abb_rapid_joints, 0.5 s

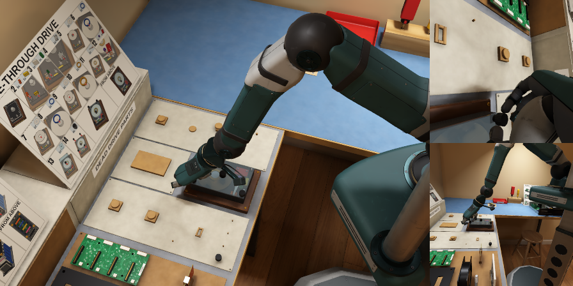R joints -54 54 108 -16 -45, 385 430 44, 40 -18 -90, 1 98 -19, 13, tips 17 27 106, 17 67 107, 6 44 74. Torso joints 740. Base. Camera -340 606 1145, 59 -19 -79, -31 -95 0
MoveAbsJ [-54.3,54.5,108.3,-16.3,-45.0], vmax, fine, tool0;
g_MoveTo 13.2;
Set_thumb [17.2,27.1,106.2];
Set_index [17.3,66.9,107.2];
Set_middle [6.5,43.8,73.9];
Set_torso [740.4];
Set_base [0.0,0.0,0.0];

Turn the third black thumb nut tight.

MoveAbsJ [-54.3,54.5,108.2,-16.2,-44.9], vmax, fine, tool0;
g_MoveTo 8.0;
Set_thumb [17.3,28.1,106.3];
Set_index [17.8,58.3,107.4];
Set_middle [6.5,43.9,74.1];
